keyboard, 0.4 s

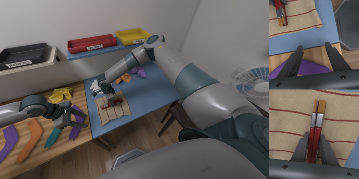R -181 632 390, 0 100 1, -44 -1 90, 28. L -313 559 218, 31 94 13, 38 0 -92, 61. Base. Head -23 49. Camera 648, 0 76 65, 100 0 0

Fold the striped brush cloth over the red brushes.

R> d2 s7 e1 x3
